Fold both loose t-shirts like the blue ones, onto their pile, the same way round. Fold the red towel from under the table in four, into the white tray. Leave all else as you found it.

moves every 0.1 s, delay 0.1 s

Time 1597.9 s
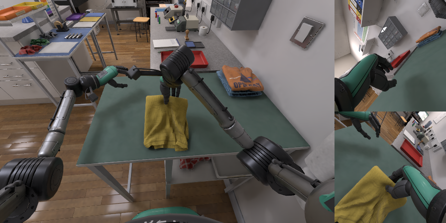C548 R503585345500600496488505599003t517542622i522560626m505560625r487553622l472555609e566585287 L454596389552571548448571452030t515476624i521431626m504431626r487430621l472429609e427583274 E495545

R501479504507500501500
R501479508508500501500
R501480509508500501500
R501481509508500501500e505492506
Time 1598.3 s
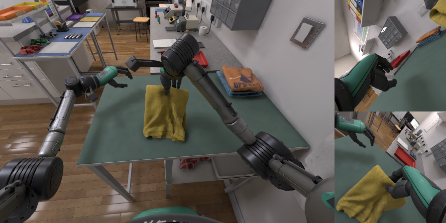C548 R504576348499600506489494599003t517542622i522560626m505560625r487553622l472554609e567582289 L454596389552571548448571452030t515476624i521431626m504431626r487430621l472429609e427583274 E495545

R502480509508500501500i498480492
R502480509508500501500
R501480509508500501500
R501481510508500501500
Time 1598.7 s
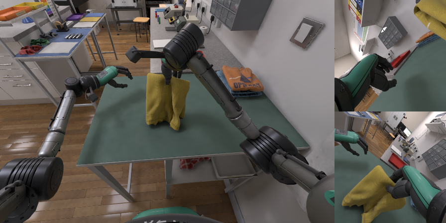C548 R504568352498598518489481598003t517542622i519560626m505560625r487553622l472554609e568579291 L454596389552571548448571452030t515476624i521431626m504431626r487430621l472429609e427583274 E495545

R502484515507499501500
R504488519506499501500
R504490521506500501500
R504489521506500501500
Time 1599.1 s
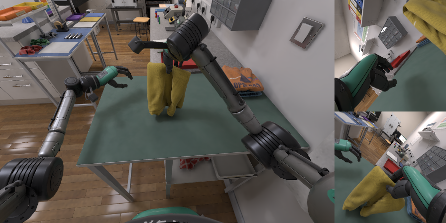C548 R505561361496596529489471595003t517542622i519561626m505560625r487553622l472554609e569576294 L454596389552571548448571452030t515476624i521431626m504431626r487430621l472429609e427583274 E495545

R504489521506500501500
R504490521505500501500
R504490521505499500500
R504489521506499500500
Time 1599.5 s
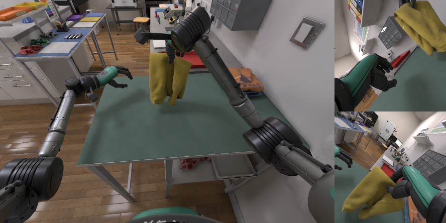C548 R507556371495593536488463592003t517542622i519561626m505560625r487553622l472554609e570574296 L454596389552571548448571452030t515476624i521431626m504431626r487430621l472429609e427583274 E495545

R504489521506500501500
R504489521506500501500
R504489521506499501500
R504491519505499501500
